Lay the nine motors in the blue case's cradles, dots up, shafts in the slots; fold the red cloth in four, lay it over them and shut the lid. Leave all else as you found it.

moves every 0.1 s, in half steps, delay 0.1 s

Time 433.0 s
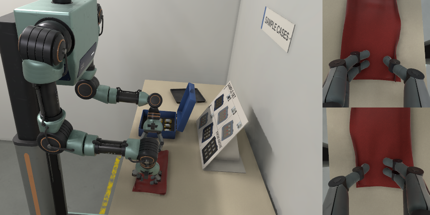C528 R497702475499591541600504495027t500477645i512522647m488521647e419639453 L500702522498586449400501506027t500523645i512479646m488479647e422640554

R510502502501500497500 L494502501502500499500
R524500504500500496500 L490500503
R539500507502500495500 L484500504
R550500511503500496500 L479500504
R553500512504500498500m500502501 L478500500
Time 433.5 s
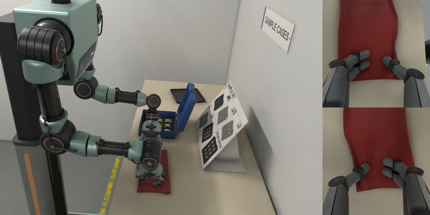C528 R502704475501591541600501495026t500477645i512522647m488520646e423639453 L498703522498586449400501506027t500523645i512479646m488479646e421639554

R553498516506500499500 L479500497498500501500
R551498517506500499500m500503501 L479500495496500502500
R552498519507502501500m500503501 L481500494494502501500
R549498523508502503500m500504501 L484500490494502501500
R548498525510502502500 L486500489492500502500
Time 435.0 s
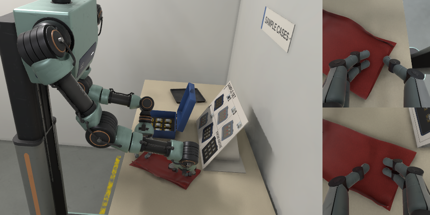C528 R533703491498583556600507494026t500477645i512522647m488521647e459631453 L489703516497577437400502507027t500523645i512479646m488479647e414639555

R497492499503500501500t500492500i500508500m500513500 L499492498498502501500t500508500i500491500m500490500
R497478499506502504500t500490500i500510500m500518500 L497480499494502501500t500510500i500489500m500486500
R501462497504496504500m500513499 L501462502496504497500
R502448495495486503500m500503499 L502450508503510492500m500495499
R505446488488468493500m500497500 L507446514510524479500m500500499
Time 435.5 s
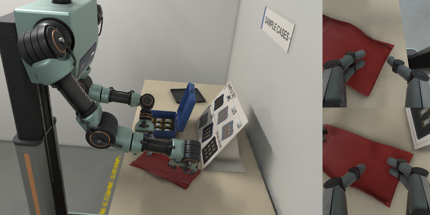C528 R534698491495581558599509496048t500468646i512530647m488536647e459631453 L490698516496576435400503509047t500532645i512469646m488467647e414639556

R510456479485446478500 L511454526514544466500
R515464472487430469500 L517464534514558457500m500501500
R515468472490422467500 L519470538514564455500
R515472472490420467500 L519472538514566455500
R514474471491418469500 L517474539516570456500
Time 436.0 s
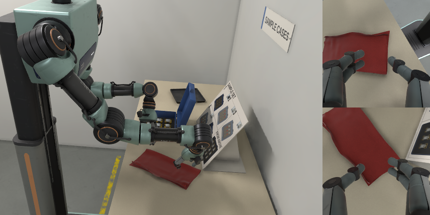C528 R537688484487590543587489549047t500467646i512531647m488532647e465627455 L494688524497585447421530553048t500533645i512468646m488468646e415639556

R514476471492418470500 L517478539516570461500
R514478471493416472500 L517480539517572462500
R514482471492414475500 L519482538518574464500
R516486470493416477500 L516486537520572468500
R514488471491414478500 L519488538521576470500
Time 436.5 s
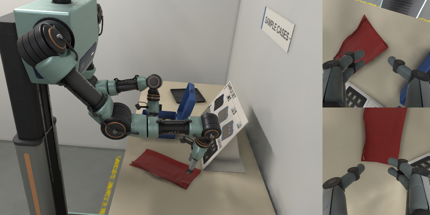C528 R541683476485596525525479595047t500467646i512531647m488532647e470623456 L499683535498593462482537591048t500533645i512468646m488468646e420640558

R514492471492416479500 L516490537521576474500
R514492471495414480500 L519492538522578476500
R514492469496414482500 L519492538522580480500
R514492469496414482500 L518494536521582483500
R514494469496414482500 L516494537520582486500
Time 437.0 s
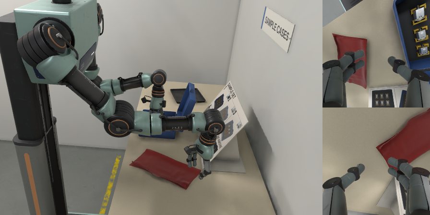C528 R546681468489599509448486585047t500467646i512531647m488532647e473621456 L504681545498598481553517583048t500533645i512468646m488468646e426640557

R512496470496416484500 L516496537519578488500
R511496472496424487500 L515496535518572491500
R509498478496434488500 L512496530515564495500
R506498481496448491500 L509498522512550496500
R505498487496466493500 L507498514508534498500
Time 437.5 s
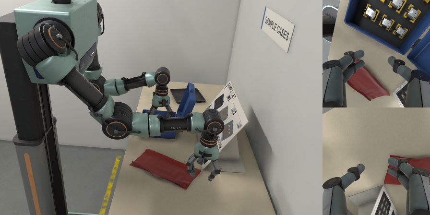C528 R549681461498600502406497533047t500467645i512531647m488532647e471623455 L508681554499600497594502535048t500533645i512468646m488468646e431640557

R502498495498484496500 L502498508
L498498501
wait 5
L499498498
hold
L497498499
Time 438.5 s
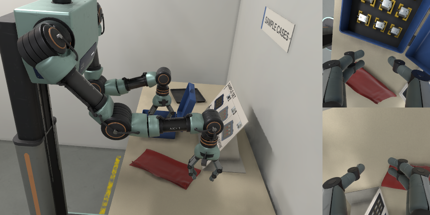C528 R550681460500600500403500523047t500467645i512531647m488532647e471623455 L509681556500600500597501525048t500533645i512468646m488468646e431640557

hold
B500501499
B497506494
B492515483
B487527470
B482538458
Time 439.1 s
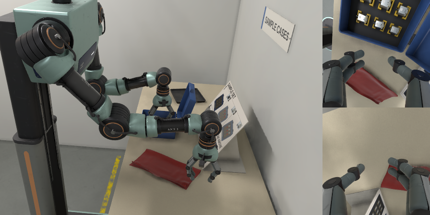C528 R547681458500600501403499526047t500467645i512531647m488532647e468623456 L509681555499600500598501522048t500533645i512468646m488468646e431640559

B479547449
B476553442
B474559435
L502500499 B474561433
B474560434
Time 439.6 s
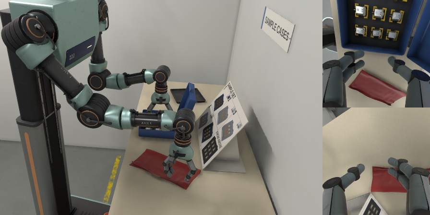C528 R525681459500600500411500545047t500467645i512531647m488532647e449623471 L507681562500600500600500501048t500533645i512468646m488468646e432640579

B475557437
B477552442
B480546449
B484536460
B488526471
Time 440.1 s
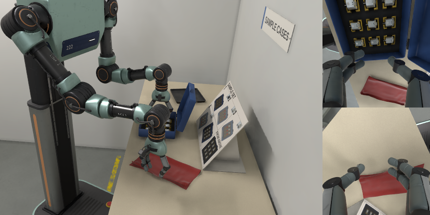C528 R503680464500600500422500563047t500467646i512531647m488532647e431623493 L508681569499600500598500480048t500533645i512468646m488468646e438640601

R497500495 B493514483
hold
hold
hold
hold
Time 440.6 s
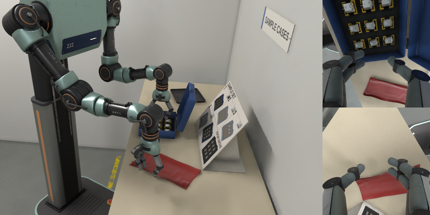C528 R499681464500600500425500566047t500467645i512531647m488532647e427623498 L508681568499600500597501476048t500533645i512468646m488468646e440640606

hold
hold
hold
hold
hold
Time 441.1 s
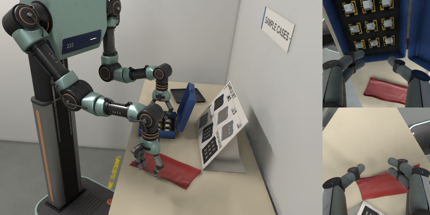C528 R499681465500600500425500566047t500467646i512531647m488532647e427623499 L508681569499600500597501476048t500533645i512468646m488468646e440640607

hold
R496498511504498498500 L505498482496504502500
R495500521508494498500 L513500462494508505500
R494502528513492498500 L521502443491510509500
R495504529514492497500 L525502429487510511500
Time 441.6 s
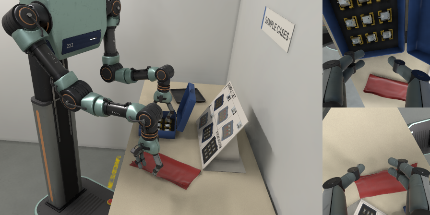C528 R498681468501600504423498564047t500467645i512531647m488532647e426624499 L510681564497600497596502472048t500533645i512468646m488468646e443639604

R495506536519494497500 L530504416486510512500
R498506541521496496500 L531506409484510512500
R499506543521498496500 L532506406484508512500
R500510545519498497500 L532508406485506510500
R501514547517496498500 L525512407487504509500
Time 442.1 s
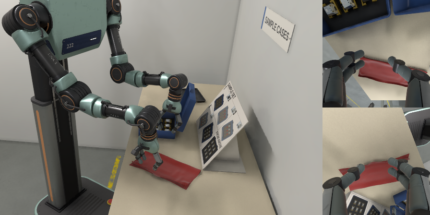C528 R498683478503598520421490560047t500467645i512531647m488532647e424625500 L518683541485598486593509464048t500533645i512468646m488468646e458634591

R504518549515496499500 L522516404488504508500
R516526546512496501500 L514526411493504504500
R528534542504496504500 L505534420497506499500
R537536535496492504500 L499538436504508496500
R542534522488490504500 L497534457508508494500
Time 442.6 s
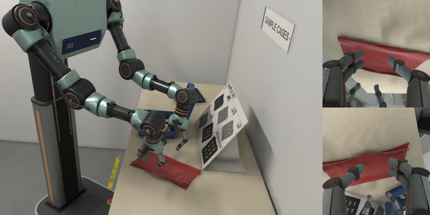C528 R503690490500596530419483556047t500467645i512531647m488532647e428622501 L522690517479596481590511459048t500533645i512468646m488468646e471624578

R537526511485490501500 L496526479508506494500
R523516506486494498500 L496516493506504495500
R509506505492496497500 L498506501504502496500
L496500502
L496498502499500498500
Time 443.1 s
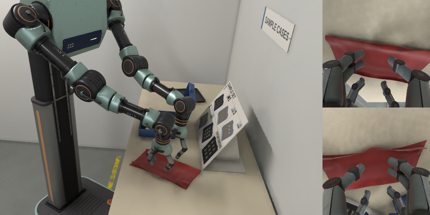C528 R510696491498598520415488551047t500467645i512531647m488532647e438613501 L522696513482598488589511455048t500533645i512468646m488468646e475617571

hold
hold
L498496501
hold
R496496500 L498496501
R494496501
